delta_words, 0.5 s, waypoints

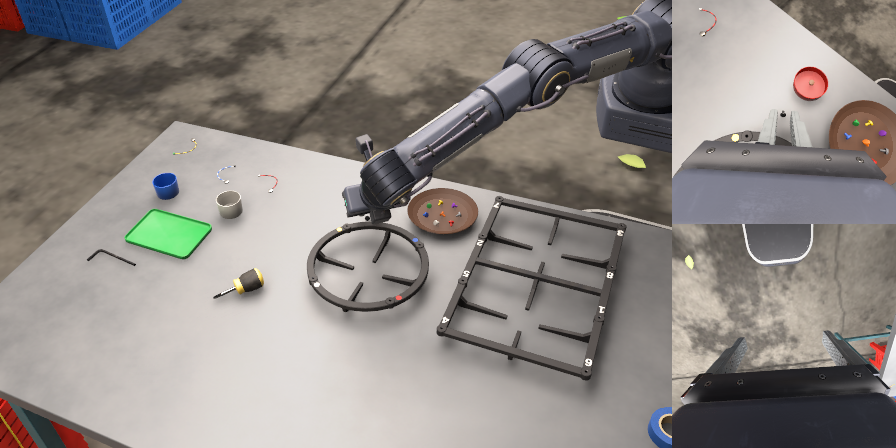R 334 591 1576, 0 100 0, -49 0 -87, 110. L 1 869 1012, -14 79 60, 97 1 23, 18. Camera 910, -5 67 74, 100 7 0

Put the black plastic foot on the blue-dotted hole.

R right 0 tipaway 0 L left 3 down 24 away 10
